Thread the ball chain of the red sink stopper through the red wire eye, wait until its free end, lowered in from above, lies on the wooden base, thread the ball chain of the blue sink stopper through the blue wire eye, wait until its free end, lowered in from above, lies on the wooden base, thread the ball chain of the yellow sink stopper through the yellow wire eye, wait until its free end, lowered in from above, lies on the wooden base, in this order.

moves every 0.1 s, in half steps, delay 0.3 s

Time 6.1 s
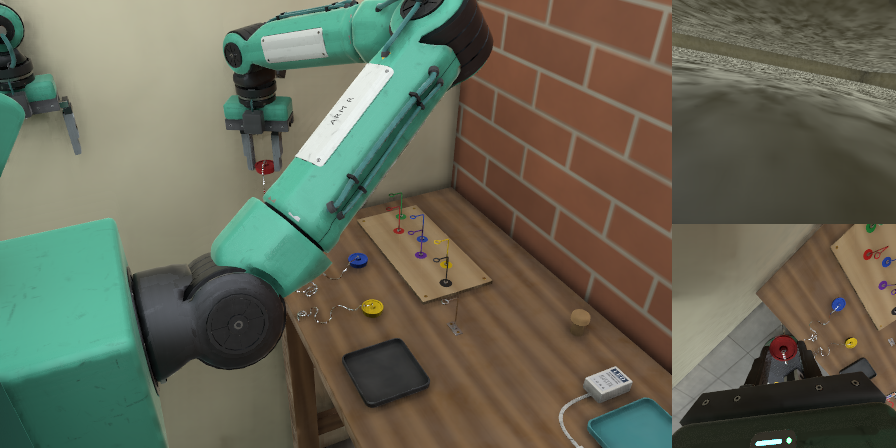C533 R461619483500600500599500489038e528546421 L372606464500600500593500537110e306584407

R528410512500464500500
R539430514499462498500
R551460519499464498500
R561484524500464500500
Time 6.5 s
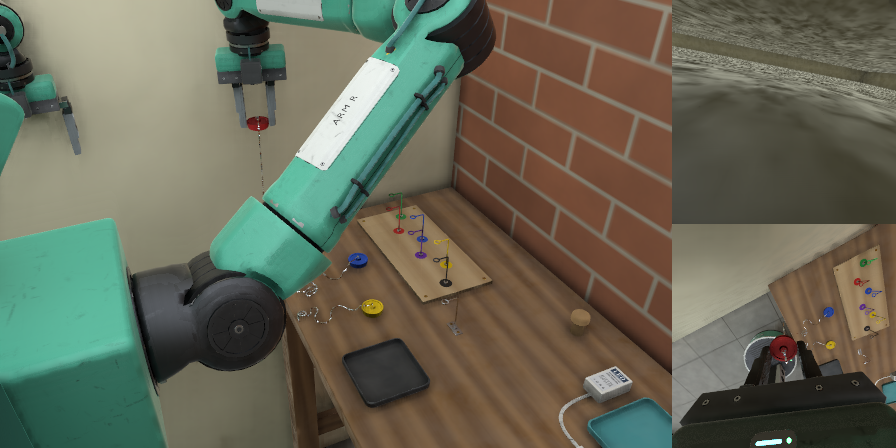C533 R461597483499600500599501515038e528543417 L372606464500600500593500537110e306584407

R573498529500464500500
R582500533502464499500
R588500534502464499500
R589500533502464499500
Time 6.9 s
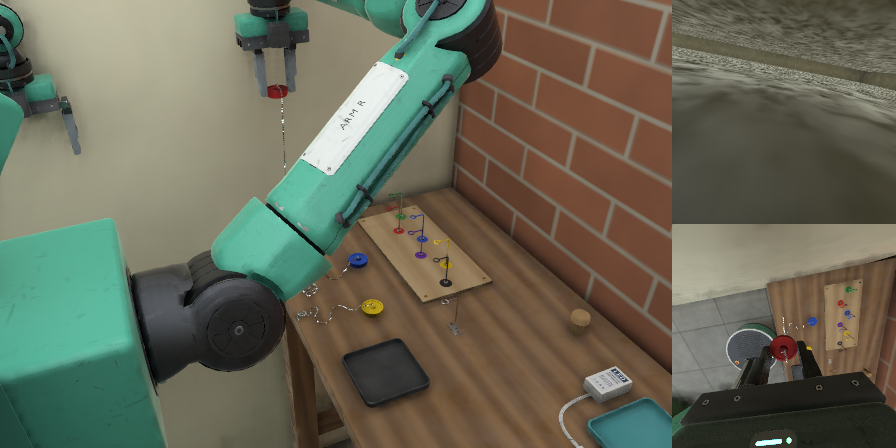C533 R472587487500600500591501541038e531546416 L372606464500600500593500537110e306584407

R589502533501464497500
R584502532501466497500
R577500529499474498500
R566500526500482500500
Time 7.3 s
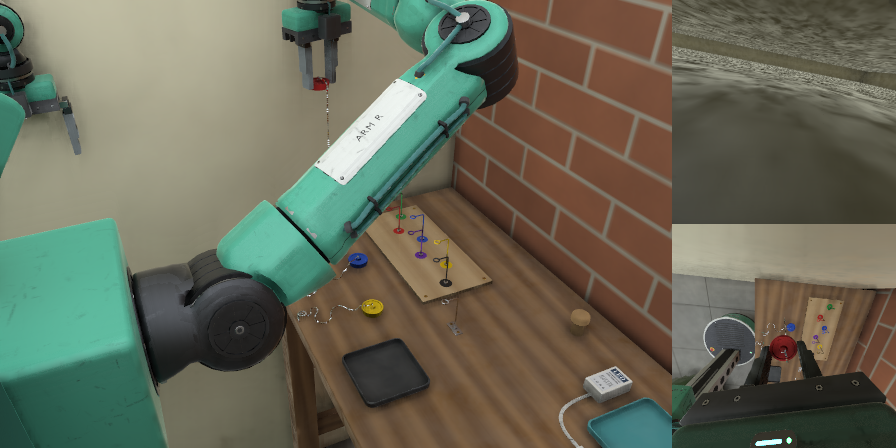C533 R488587494499600500579501562038e537553416 L372606464500600500593500537110e306584407

R557500522
R548500518
R536500514
R524500509
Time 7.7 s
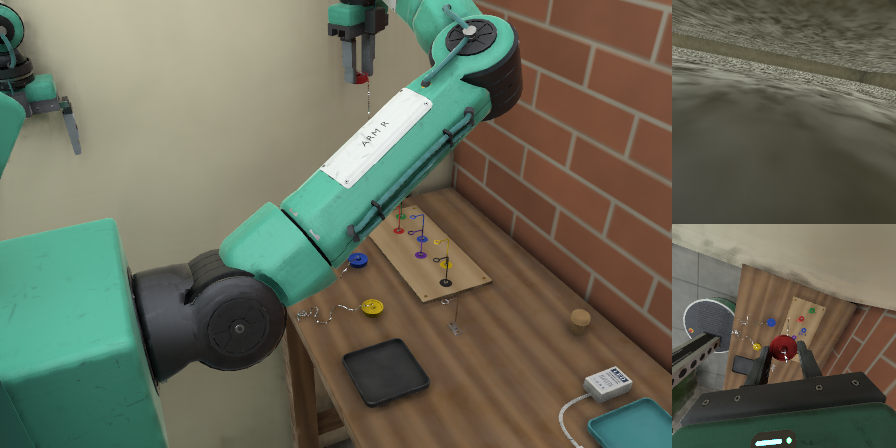C533 R507587501499600499562501578038e538557417 L372606464500600500593500537110e306584407

R512500505
R504500500
R501500497502500499500
hold
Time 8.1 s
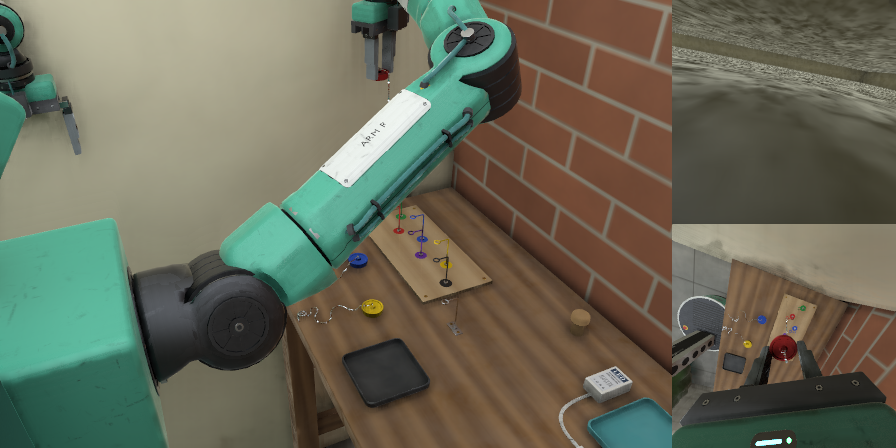C533 R516587505499600500562501579038e538558418 L372606464500600500593500537110e306584407

hold
hold
hold
hold
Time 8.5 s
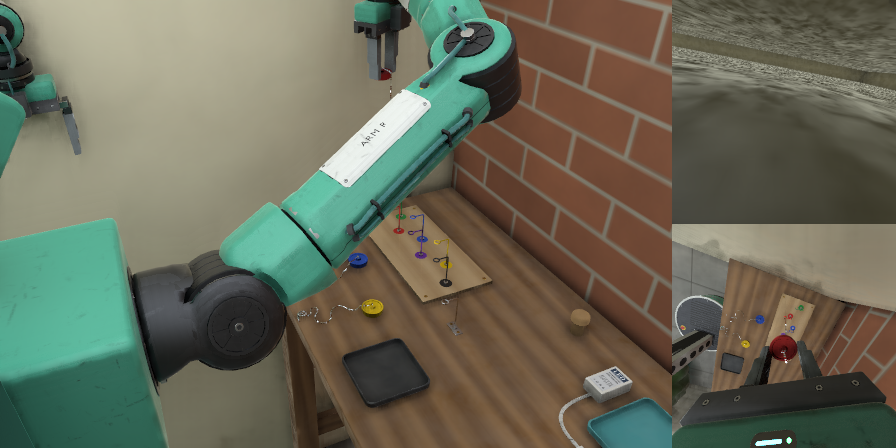C533 R516587505500600500562500579038e538558418 L372606464500600500593500537110e306584407

hold
hold
hold
hold
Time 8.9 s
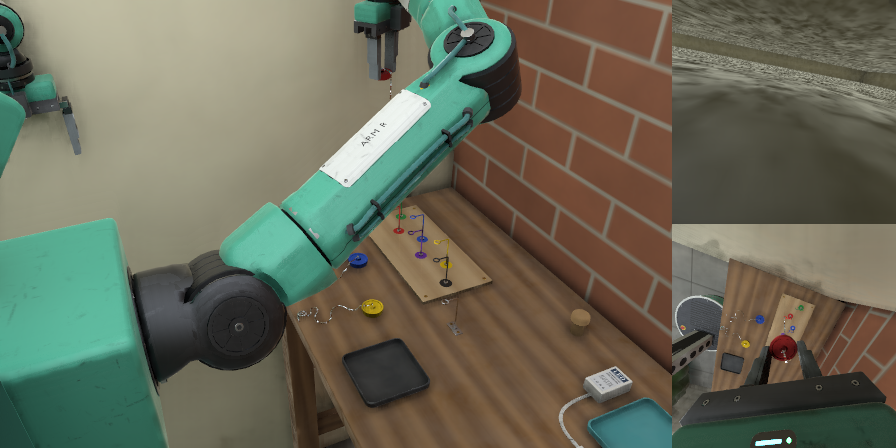C533 R516587506500600500562500579038e538558418 L372606464500600500593500537110e306584407

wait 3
R500502496
R501504495
R501504495
R501504495
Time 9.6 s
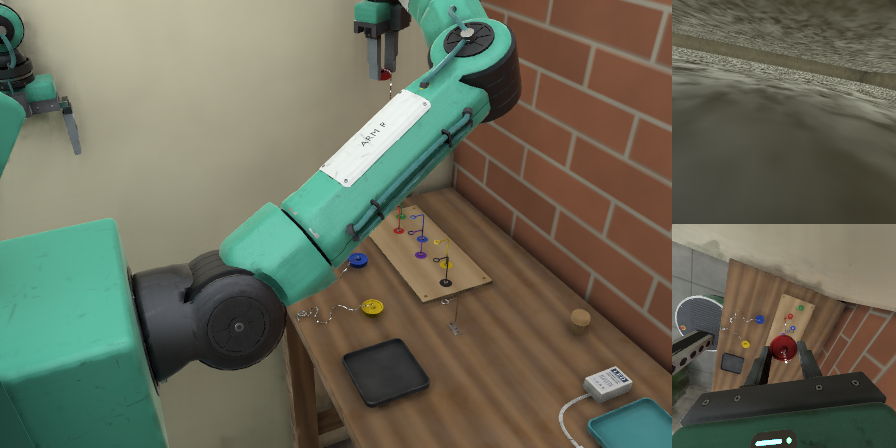C533 R516587505500600500562500579038e538558418 L372606464500600500593500537110e306584407

R500504496
R500510496
R498516497
R498518497
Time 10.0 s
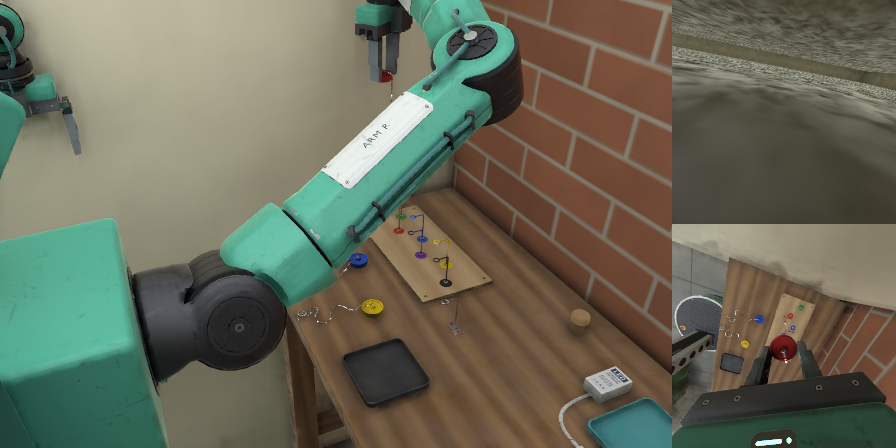C533 R517588505500600500562500579038e539558418 L372606464500600500593500537110e306584407

R499518498
R499512498
R498514497
R498548497
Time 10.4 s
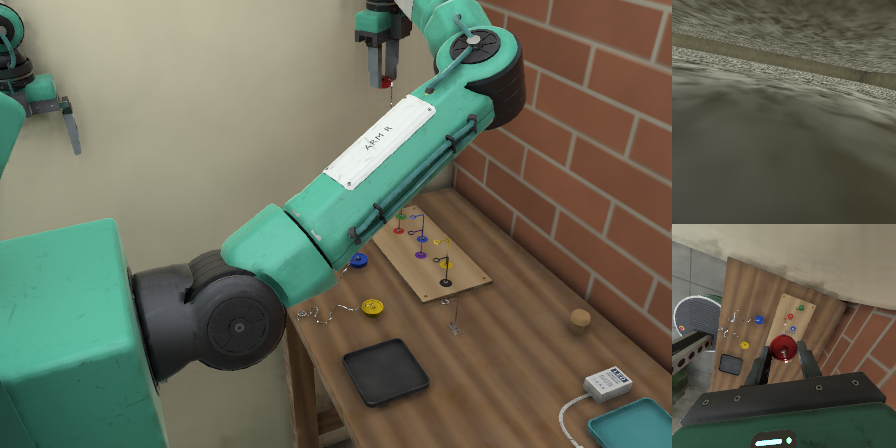C533 R517591505500600500562500579038e540560418 L372606464500600500593500537110e306584407

R500584496
R500574496
R498538497
R496520498
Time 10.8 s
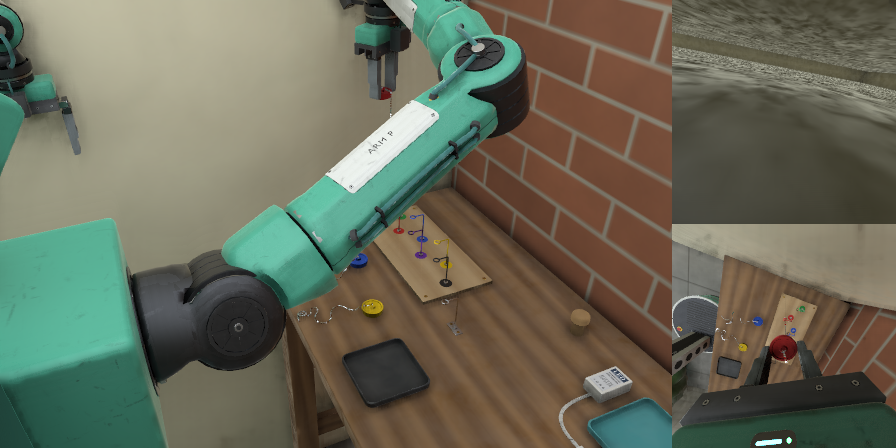C533 R517599505500600500562500579038e541562417 L372606464500600500593500537110e306584407

R497526495
R500532496
R501532497
R499518498
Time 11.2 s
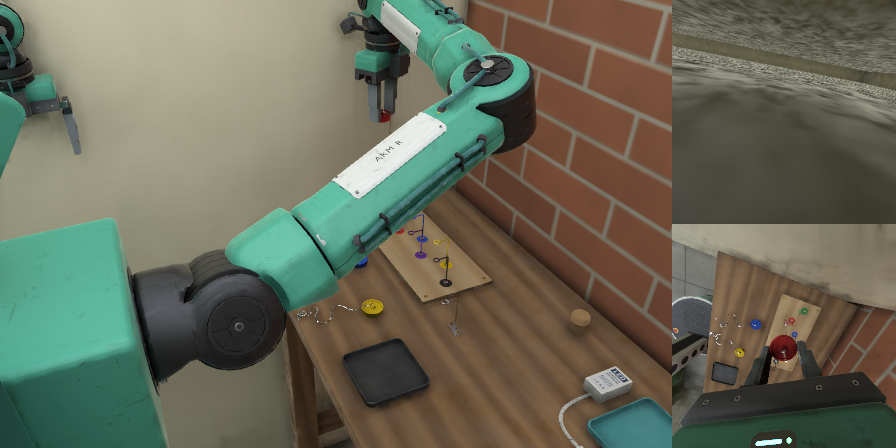C533 R517607505500600500562500579038e544568417 L372606464500600500593500537110e306584407

hold
hold
hold
hold
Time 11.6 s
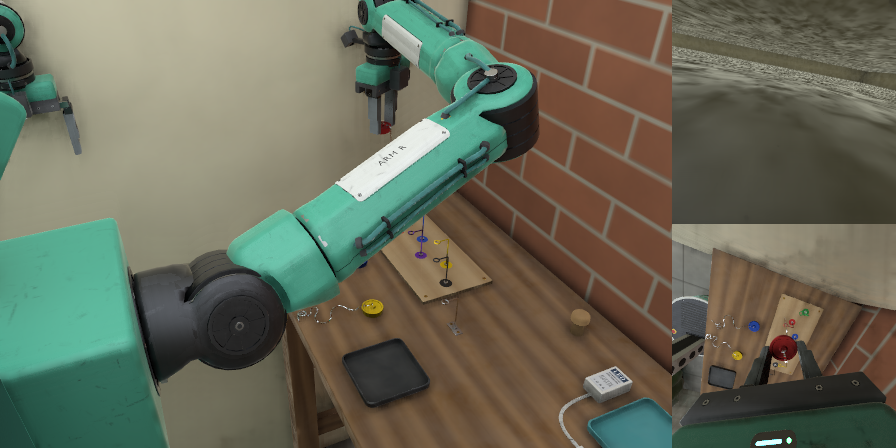C533 R517613505500600500562500579038e545570417 L372606464500600500593500537110e306584407

hold
hold
hold
hold
